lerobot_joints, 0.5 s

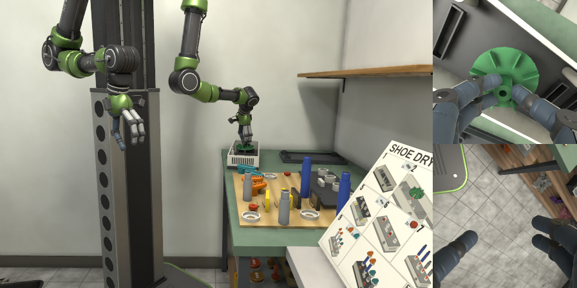R joints -1 -46 139 0 -111 1, 199 -219 217, 37 0 -93, 93 0 37, 60, tips 0 -39 145, 12 38 146, -12 38 146. L joints 72 -17 103 -38 -75 -94, 111 518 100, 6 6 -100, -87 50 -3, 10, tips 0 15 145, 12 -12 146, -12 -14 147. Torso joints 817. Base. Camera 932 -730 396, -61 76 -21, 78 63 1
{"right_j1.pos": -0.8, "right_j2.pos": -45.7, "right_j3.pos": 138.8, "right_j4.pos": 0.3, "right_j5.pos": -111.3, "right_j6.pos": 0.8, "right_grip.pos": 47, "right_thumb_x.pos": 0.0, "right_thumb_y.pos": -39.1, "right_thumb_z.pos": 145.1, "right_index_x.pos": 11.5, "right_index_y.pos": 37.6, "right_index_z.pos": 146.3, "right_middle_x.pos": -11.5, "right_middle_y.pos": 37.6, "right_middle_z.pos": 146.3, "left_j1.pos": 72.5, "left_j2.pos": -17.5, "left_j3.pos": 102.8, "left_j4.pos": -38.1, "left_j5.pos": -75.4, "left_j6.pos": -93.9, "left_grip.pos": 8, "left_thumb_x.pos": 0.0, "left_thumb_y.pos": 14.5, "left_thumb_z.pos": 144.9, "left_index_x.pos": 11.5, "left_index_y.pos": -12.3, "left_index_z.pos": 146.4, "left_middle_x.pos": -11.5, "left_middle_y.pos": -13.6, "left_middle_z.pos": 146.6, "t1.pos": 816.8, "forward.pos": 0.0, "left.pos": 0.0, "turn_left.pos": 0.0}

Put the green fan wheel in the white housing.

{"right_j1.pos": -0.8, "right_j2.pos": -45.7, "right_j3.pos": 138.8, "right_j4.pos": 0.3, "right_j5.pos": -111.3, "right_j6.pos": 0.8, "right_grip.pos": 48, "right_thumb_x.pos": 0.0, "right_thumb_y.pos": -39.6, "right_thumb_z.pos": 144.9, "right_index_x.pos": 11.5, "right_index_y.pos": 37.4, "right_index_z.pos": 146.4, "right_middle_x.pos": -11.5, "right_middle_y.pos": 37.4, "right_middle_z.pos": 146.4, "left_j1.pos": 72.8, "left_j2.pos": -16.8, "left_j3.pos": 98.2, "left_j4.pos": -38.4, "left_j5.pos": -71.8, "left_j6.pos": -91.5, "left_grip.pos": 0, "left_thumb_x.pos": 0.0, "left_thumb_y.pos": 7.6, "left_thumb_z.pos": 142.9, "left_index_x.pos": 11.5, "left_index_y.pos": -7.2, "left_index_z.pos": 144.4, "left_middle_x.pos": -11.5, "left_middle_y.pos": -6.8, "left_middle_z.pos": 144.4, "t1.pos": 816.8, "forward.pos": 0.0, "left.pos": -0.1, "turn_left.pos": 0.0}
